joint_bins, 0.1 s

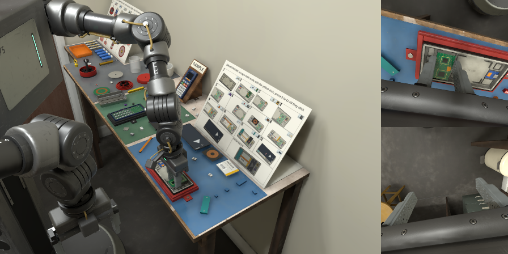R joints 110 51 -121 131 -70 0 -147, 400 -329 178, 0 0 -100, 73 68 0, 110. L joints 91 -8 -129 76 -54 8 -143, 526 13 35, 4 3 -100, -65 76 0, 32. Torso joints 786. Base. Camera 666 -714 797, -10 80 -60, 99 12 0

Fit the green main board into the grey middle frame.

128 128 128 128 128 128 128 255 128 128 128 128 128 128 128 68 128 128 128 128
